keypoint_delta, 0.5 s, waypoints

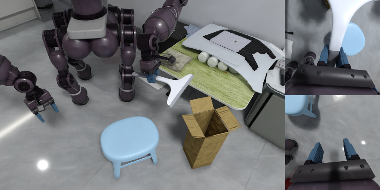R -425 669 527, 20 97 -15, -68 3 -73, 59. L 42 594 670, 17 96 -22, -54 -9 -84, 24. Camera 1053, -1 72 69, 100 1 0

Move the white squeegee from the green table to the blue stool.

R500499500500501499500501499 L345590418523504530497497489
